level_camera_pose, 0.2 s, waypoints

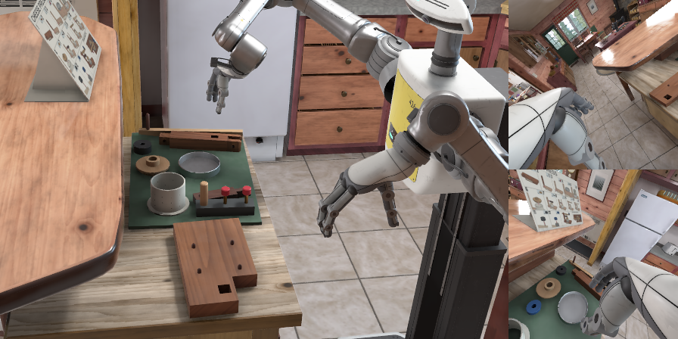R -67 880 1812, -22 97 -3, -26 -3 96, 56, tips 13 15 134, 25 87 136, 6 87 135, -11 88 131. L 215 698 1001, 0 100 0, 98 0 18, 104, tips 9 10 133, 25 -112 135, 6 -113 135, -11 -113 131. Base. Camera 1163, 3 52 86, 100 -5 0
R483720703478597497474497596056t500500500i500500500m500500500r500500500 L554674500500600500598500518104t500500500i500500500m500500500r500500500 B500500500

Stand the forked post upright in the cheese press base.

R481726713475597499490498599055t500501500r500499500 B500501500
